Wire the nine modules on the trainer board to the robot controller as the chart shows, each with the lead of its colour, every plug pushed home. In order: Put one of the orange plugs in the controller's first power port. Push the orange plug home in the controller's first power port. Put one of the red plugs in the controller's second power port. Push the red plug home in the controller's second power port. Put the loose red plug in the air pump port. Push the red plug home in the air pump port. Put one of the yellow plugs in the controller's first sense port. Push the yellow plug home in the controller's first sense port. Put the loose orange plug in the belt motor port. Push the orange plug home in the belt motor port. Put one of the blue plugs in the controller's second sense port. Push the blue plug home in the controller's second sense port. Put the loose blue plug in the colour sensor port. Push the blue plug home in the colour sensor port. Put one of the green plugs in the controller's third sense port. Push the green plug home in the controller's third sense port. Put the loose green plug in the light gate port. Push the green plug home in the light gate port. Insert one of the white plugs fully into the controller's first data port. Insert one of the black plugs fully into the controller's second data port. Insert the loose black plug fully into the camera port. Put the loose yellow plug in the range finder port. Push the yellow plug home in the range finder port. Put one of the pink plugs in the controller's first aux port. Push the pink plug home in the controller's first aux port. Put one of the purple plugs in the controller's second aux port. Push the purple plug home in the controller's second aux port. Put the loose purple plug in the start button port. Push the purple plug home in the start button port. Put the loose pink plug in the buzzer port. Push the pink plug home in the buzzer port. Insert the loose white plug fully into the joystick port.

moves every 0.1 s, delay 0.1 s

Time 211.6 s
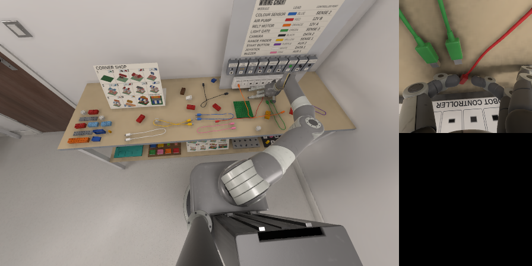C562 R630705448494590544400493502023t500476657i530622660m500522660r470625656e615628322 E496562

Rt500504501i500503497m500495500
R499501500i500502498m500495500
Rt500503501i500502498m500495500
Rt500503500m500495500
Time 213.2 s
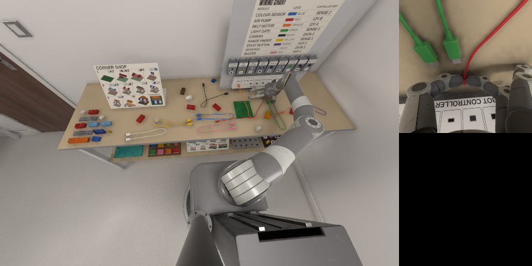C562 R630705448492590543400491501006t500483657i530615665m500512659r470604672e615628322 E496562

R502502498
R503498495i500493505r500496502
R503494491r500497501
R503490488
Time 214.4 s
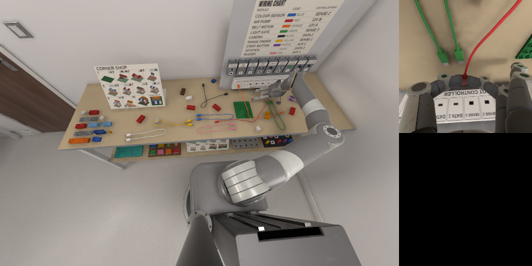C562 R631696437495590544400493502006t500482657i530607671m500512659r470592677e623622309 E496562

hold
Rr500501500
R500500500i500507496r500513494
Rr500516491
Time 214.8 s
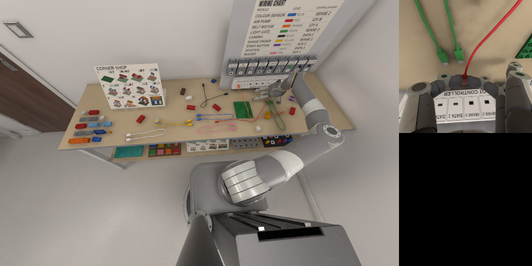C562 R631696437495590544400493502007t500482657i530602674m500512659r470594676e623622309 E496562

Rr500516491
Ri500506496r500516490
Ri500506496r500514490
Ri500506496r500513489
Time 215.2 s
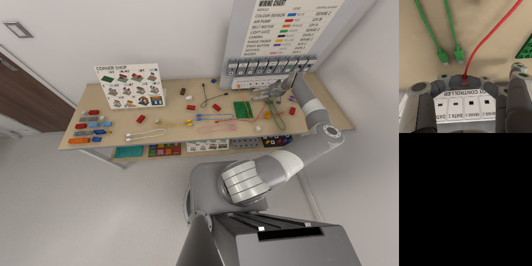C562 R631696437495590544400493502007t500482657i530608670m500512659r470616664e623622309 E496562

Ri500506495
Ri500506495
hold
hold
R499493500
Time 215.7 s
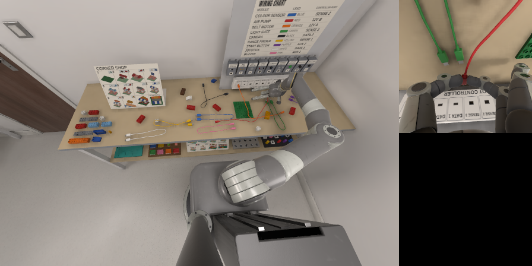C562 R631696437495590544400493502007t500482657i530611668m500512659r470626655e623622309 E496562

R498485501
R494476500
R489470497500499500500
R481470489500498501500e506485488
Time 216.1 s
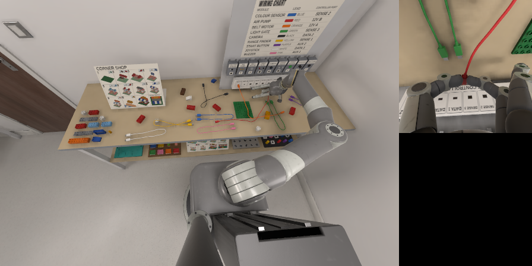C562 R630690437495590544400493502007t500482657i530612668m500512659r470626655e623618309 E496562

R471476482499496501500e507489483
R461488481499495502500e507493483
R452498486499494503500e504499490
R448505499500493503500
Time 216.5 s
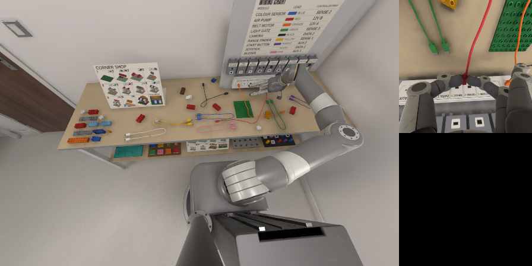C562 R617679430491590543400492497007t500482657i530612668m500512659r470626655e626612302 E496562

R449510513499493502500
R456510524499494502500
R466512529499496502500e484511533
R479514528500497501500e484514530
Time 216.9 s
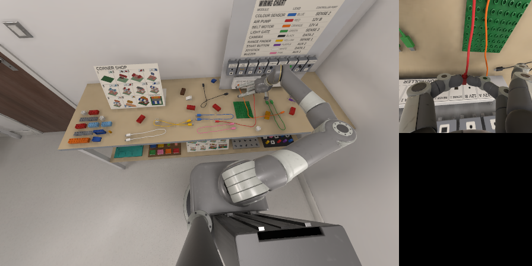C562 R596683435485590541401489487007t500482657i530612668m500512659r470626655e623613309 E496562

R488515525e486513523
R494514520
R498512516
R499509511
